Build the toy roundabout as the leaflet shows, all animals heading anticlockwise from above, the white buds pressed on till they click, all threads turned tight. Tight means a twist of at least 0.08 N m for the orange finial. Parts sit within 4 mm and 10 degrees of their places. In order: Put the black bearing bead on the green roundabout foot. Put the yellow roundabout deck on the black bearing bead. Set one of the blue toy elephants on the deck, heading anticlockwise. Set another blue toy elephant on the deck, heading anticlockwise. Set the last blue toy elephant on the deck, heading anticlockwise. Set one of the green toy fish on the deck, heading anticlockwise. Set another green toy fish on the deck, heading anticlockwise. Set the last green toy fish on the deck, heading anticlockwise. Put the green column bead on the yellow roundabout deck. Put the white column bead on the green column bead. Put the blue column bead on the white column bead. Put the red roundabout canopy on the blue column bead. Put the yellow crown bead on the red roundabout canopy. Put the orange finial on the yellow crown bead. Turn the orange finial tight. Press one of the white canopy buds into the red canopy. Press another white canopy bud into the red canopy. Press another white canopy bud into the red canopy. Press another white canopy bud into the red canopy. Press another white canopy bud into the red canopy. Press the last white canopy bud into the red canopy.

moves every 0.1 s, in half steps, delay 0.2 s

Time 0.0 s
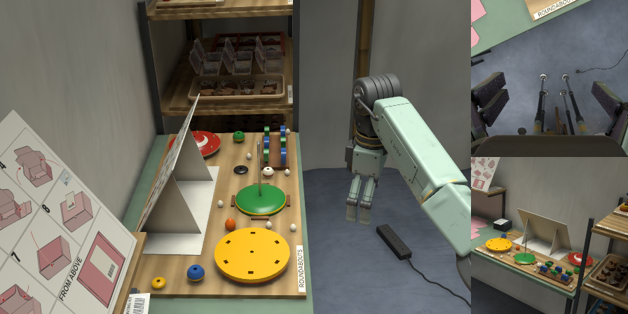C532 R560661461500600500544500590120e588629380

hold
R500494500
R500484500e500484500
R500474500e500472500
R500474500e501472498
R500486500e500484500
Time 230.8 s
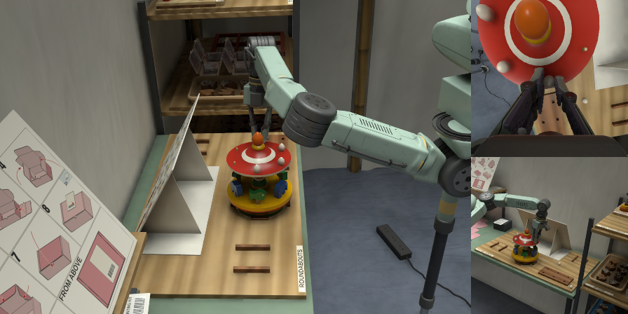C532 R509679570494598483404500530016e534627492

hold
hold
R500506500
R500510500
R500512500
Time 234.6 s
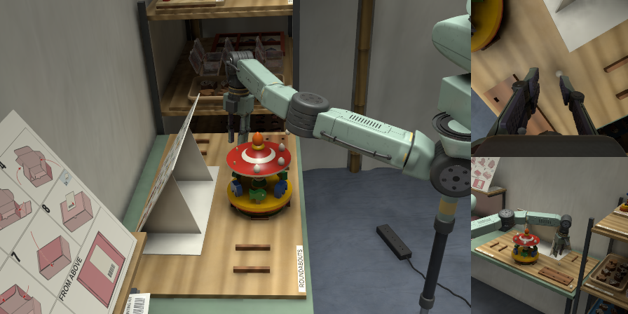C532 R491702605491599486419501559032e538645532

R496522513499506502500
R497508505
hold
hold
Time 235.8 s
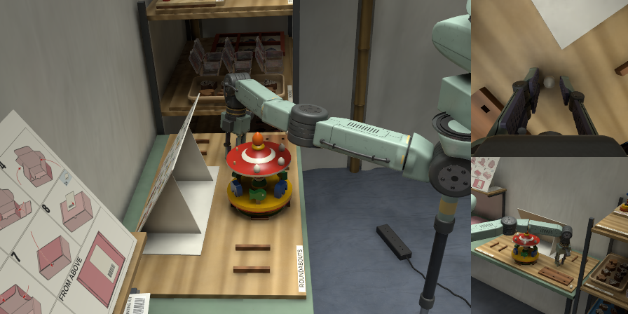C532 R488719608489599487423499564032e539655537

hold
R500500500500500500477
hold
hold
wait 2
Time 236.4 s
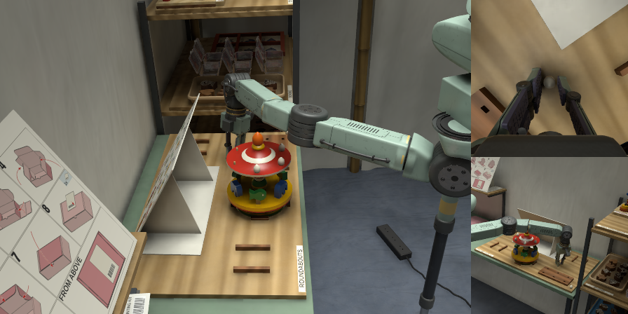C532 R488719608489599487423499564021e539655537

hold
R500496500
R500482500
R501462498500498500500
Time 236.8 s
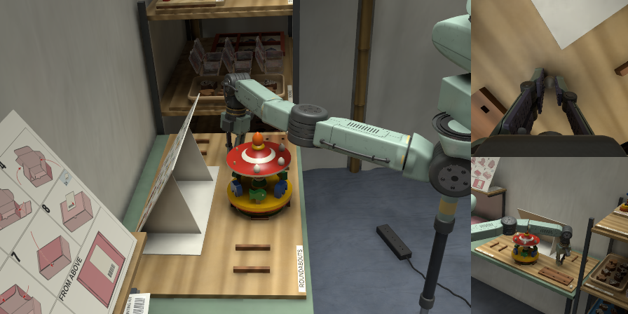C532 R488719608489599487423499564016e539655537

R502446487501486498500
R503438477503472499500
R502430461504456497500
R503418445504442497500
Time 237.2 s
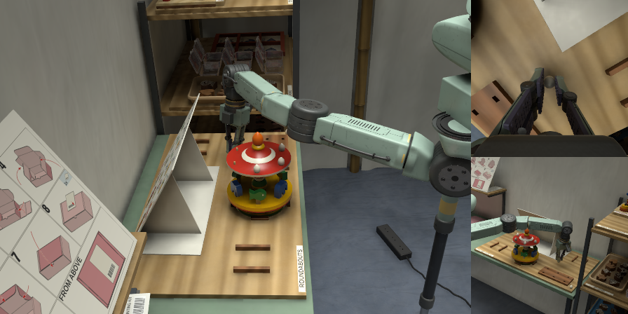C532 R488710606490599487418499558016e539651536

R505416440504436497500
R506418438504436497500
R506424434502436496500
R506428425500432496500
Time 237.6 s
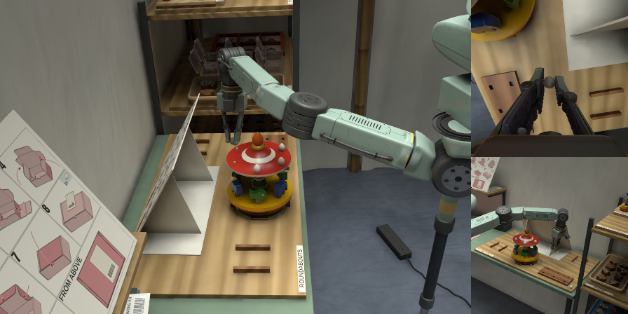C532 R489692595496599488402498519016e536642525

R506442416497428496500
R506458411496428496500
R506476413496432496500
R506488422496440496500
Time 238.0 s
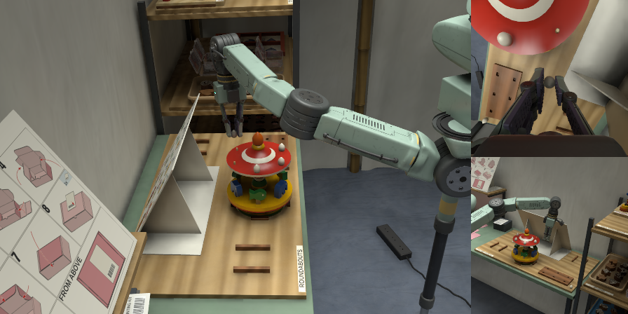C532 R491678578504599488406500467016e534633511

R505498445496458496500
R503502463496474498500
R502502483
hold
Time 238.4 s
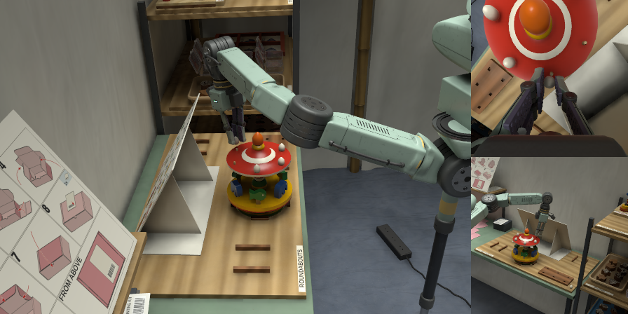C532 R492676563511599488425501434016e533630496

R500500500500500500500
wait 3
R502502501
R502506501
R500510500
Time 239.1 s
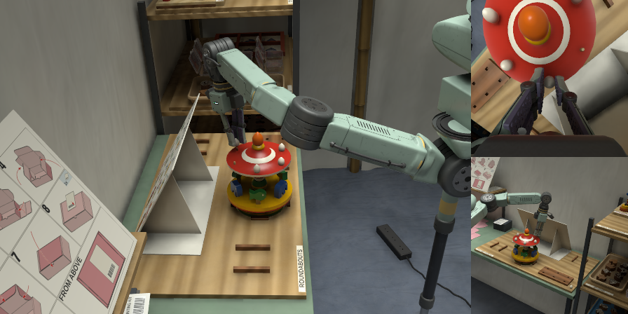C532 R492676562511599488427500432016e533630494

R500512500
R500512500
R500510500
R500510500
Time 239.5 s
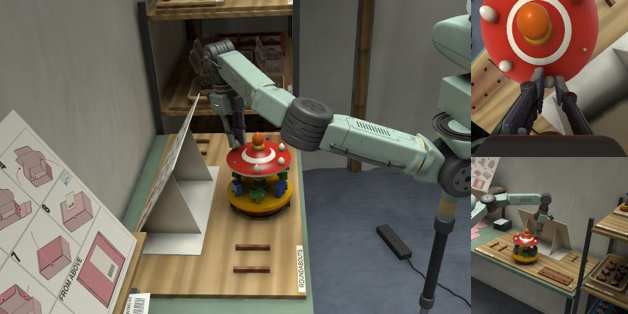C532 R492678562511599488427500432016e533631494

hold
hold
R500500500
hold
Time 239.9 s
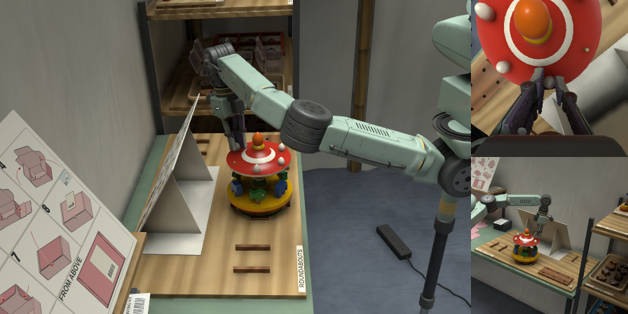C532 R492680562511599488427500432016e533632493

hold
R500506500
R500510500
R500512500
R500514500
R500514500
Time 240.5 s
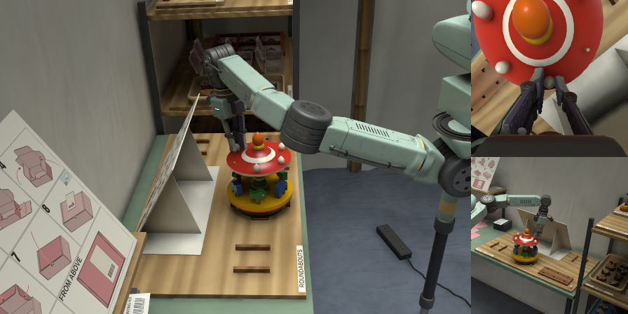C532 R492681562511599488427500432016e532632493

R498514499
hold
hold
R501500498
